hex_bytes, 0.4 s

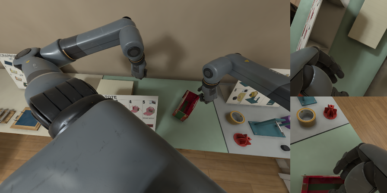R 334 487 299, -2 88 48, 45 44 -78, 31, tips 16 23 123, 26 70 124, 6 71 125, -13 40 66. L -11 387 405, 41 58 71, 29 -82 50, 26, tips 16 -26 123, 25 -68 124, 6 -69 124, -13 -40 66. Base. Head 40 60. Camera 740, 0 87 50, 100 0 0

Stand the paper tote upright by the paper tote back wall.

A2C8F4630AFA9F8C7FA717FE7E27FF80180D80080080C800800800800800800800800800800B8D800800800800800800800800800800800800800800800800800
